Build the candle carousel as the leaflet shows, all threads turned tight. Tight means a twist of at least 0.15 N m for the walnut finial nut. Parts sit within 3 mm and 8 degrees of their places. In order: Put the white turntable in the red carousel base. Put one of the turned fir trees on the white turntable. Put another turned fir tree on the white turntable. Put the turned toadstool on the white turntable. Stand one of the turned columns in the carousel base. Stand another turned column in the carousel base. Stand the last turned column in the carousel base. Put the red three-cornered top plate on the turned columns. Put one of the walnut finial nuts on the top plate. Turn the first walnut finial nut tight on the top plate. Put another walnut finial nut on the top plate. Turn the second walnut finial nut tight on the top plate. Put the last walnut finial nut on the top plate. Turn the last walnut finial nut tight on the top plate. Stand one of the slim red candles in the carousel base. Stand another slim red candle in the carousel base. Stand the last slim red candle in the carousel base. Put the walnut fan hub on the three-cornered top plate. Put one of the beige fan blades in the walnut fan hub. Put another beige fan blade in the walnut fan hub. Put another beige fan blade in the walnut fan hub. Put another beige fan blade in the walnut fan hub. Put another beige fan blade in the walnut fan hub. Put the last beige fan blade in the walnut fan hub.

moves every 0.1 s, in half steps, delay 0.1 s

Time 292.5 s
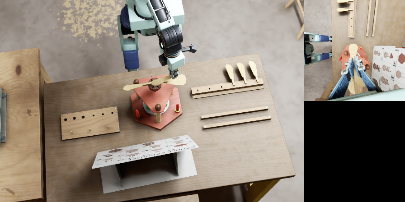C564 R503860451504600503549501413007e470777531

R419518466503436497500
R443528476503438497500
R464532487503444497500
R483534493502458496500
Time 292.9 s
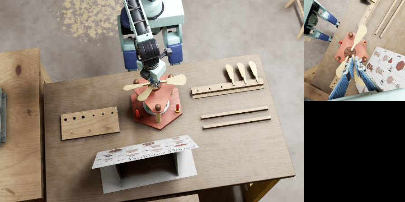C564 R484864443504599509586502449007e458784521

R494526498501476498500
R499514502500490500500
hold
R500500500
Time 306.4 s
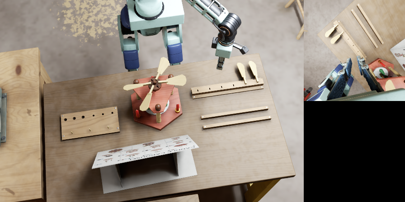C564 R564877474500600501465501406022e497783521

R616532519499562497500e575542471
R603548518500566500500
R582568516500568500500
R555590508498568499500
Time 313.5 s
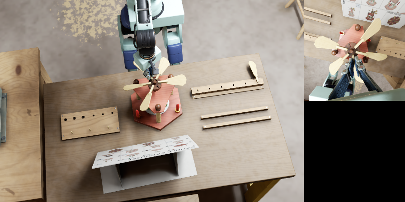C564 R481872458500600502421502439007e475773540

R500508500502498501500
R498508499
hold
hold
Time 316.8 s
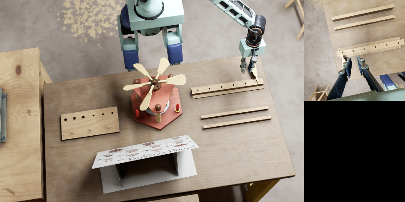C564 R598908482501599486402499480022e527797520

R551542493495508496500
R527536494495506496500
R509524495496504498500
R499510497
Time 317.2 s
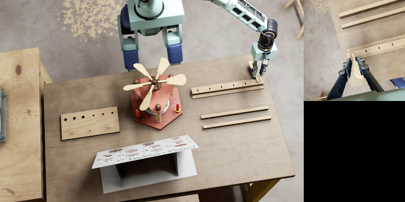C564 R608916482502599483401500485022e534804520

hold
hold
hold
hold
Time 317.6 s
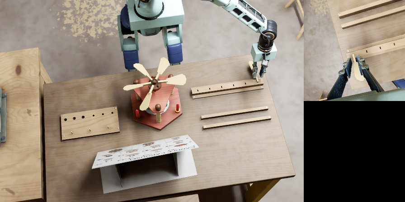C564 R607917482502598483401499486022e534804520

R501518498
R503534499
R502536501
R500524500e502512490
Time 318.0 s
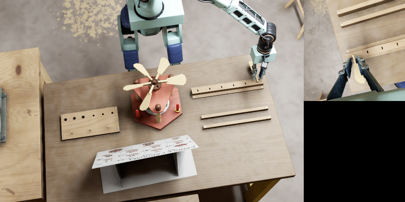C564 R608922481502598483401499486022e535806519

R498514499
hold
hold
R500498500501500498478
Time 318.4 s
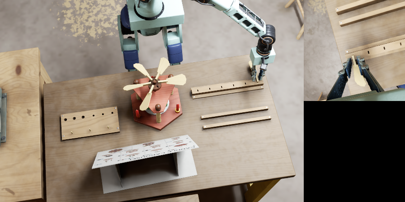C564 R608924482502598483401499486022e536808518

R500500500
R500500500500500500500
hold
hold
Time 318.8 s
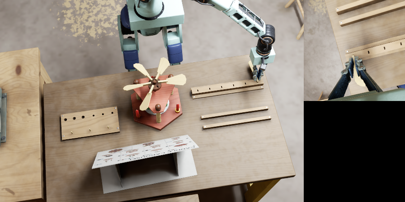C564 R608924482502598483401500486007e536807518

hold
hold
hold
R500478500500502500500
R500452500501506498500
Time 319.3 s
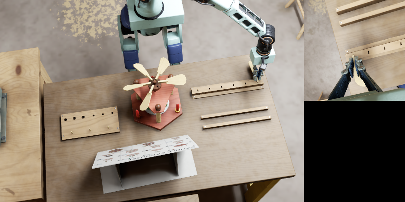C564 R608924482502598483401500486007e535807518

R497420501502522496500
R494402499504540495500
R484390496507552494500
R473384491507560494500
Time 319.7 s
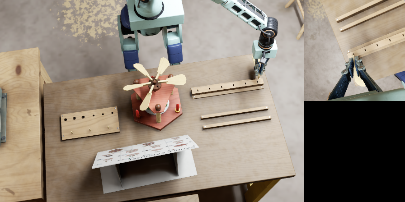C564 R607906482502599484400503507007e530798523

R455384487507566494500
R440394483507568494500
R423412476507568494500
R406424471506570496500
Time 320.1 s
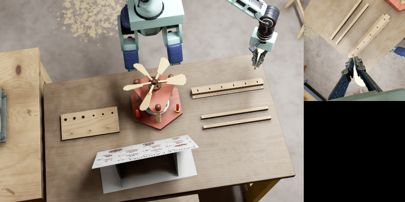C564 R596882478501599488416507554007e519787528

R396442469505564498500
R387456465505562498500
R385472464505558498500
R381480462504556500500
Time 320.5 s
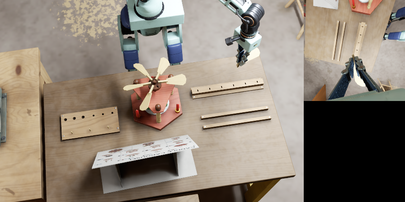C564 R573870471500600492451507587007e507779533

R381484462504554500500
R381484462504554500500
R381484462504554502500
R381484462504552502500
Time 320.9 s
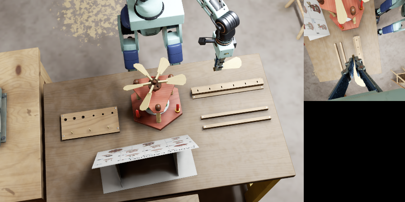C564 R548866462499600495490504599007e498776536

R380484464504550502500
R383484463504544502500
R381486462504542502500
R381490462501542503500
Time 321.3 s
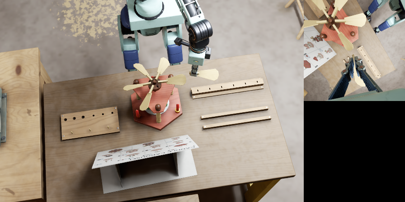C564 R522862454498600499525502597007e492775535

R385496464501548503500e474506480
R393504465503552503500
R414516472503556503500
R441526481502556505500
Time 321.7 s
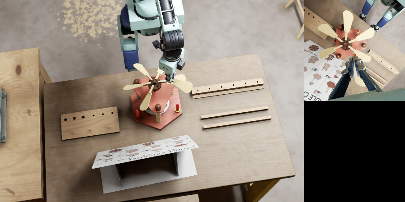C564 R497862446496600502559500581007e488777530

R469528491500542504500
R489524495499524502500
R498514499499512502500
hold
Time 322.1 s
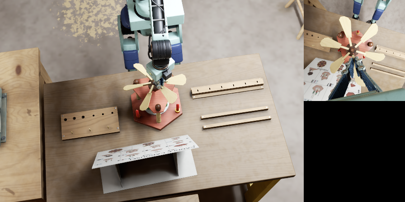C564 R491868444495600504579501562007e488778527

hold
hold
hold
R500504500503498499500
R500506500506498496500
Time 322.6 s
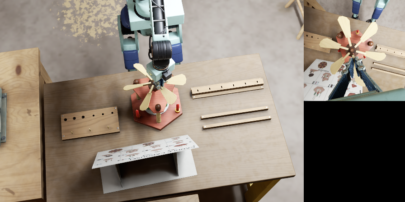C564 R492868444495600504579502561007e488778527

R500510500
R500510500503500499500
R499510502
R500510500
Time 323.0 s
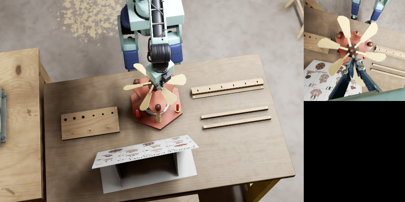C564 R492870444497600507579498562007e488779525

R500512500502500501500
R501512498506500502500
R502512496505500504500
R501510498505500504500
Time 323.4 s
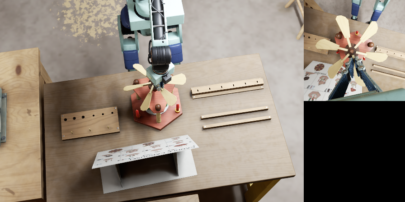C564 R492873444495599510579498562007e489781523

R500508500
R501504498502500501500
hold
hold
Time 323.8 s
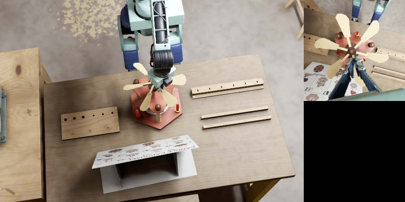C564 R492874444494599512579498562007e490782521

hold
R500500500500498500512
hold
hold
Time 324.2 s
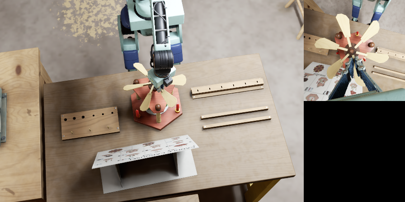C564 R492874444493599512578498562013e490782521

hold
R500490500
R502470501
R515452506
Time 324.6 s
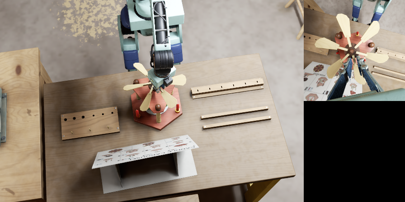C564 R492872444493599512578498562019e489781522

R537440511
R559442519500502500531
R575456523
R576468526
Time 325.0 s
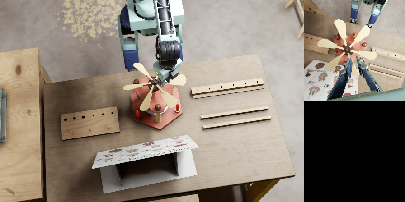C564 R499861446494599511579498562020e491779525

R567476522
R550486515
R530496511
R516502504
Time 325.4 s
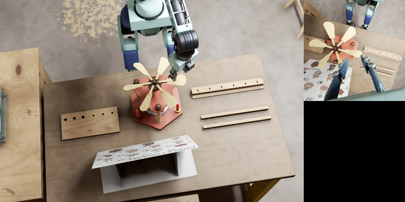C564 R514856451493599511579498562050e495779528

R506502502
hold
R500500500
hold
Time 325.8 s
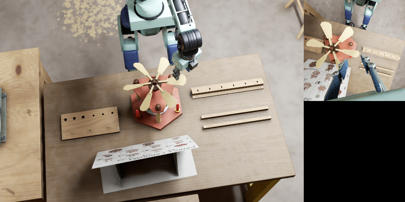C564 R515856452494599511579498562050e495779528

hold
hold
hold
hold
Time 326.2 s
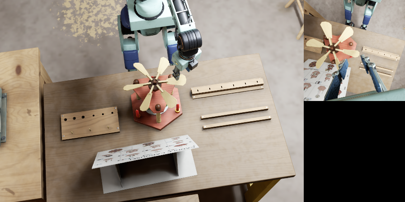C564 R515856452494599512579498562050e495779528

hold
hold
hold
hold
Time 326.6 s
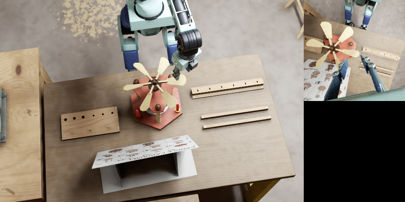C564 R515856452494599512579498562050e495779528

done
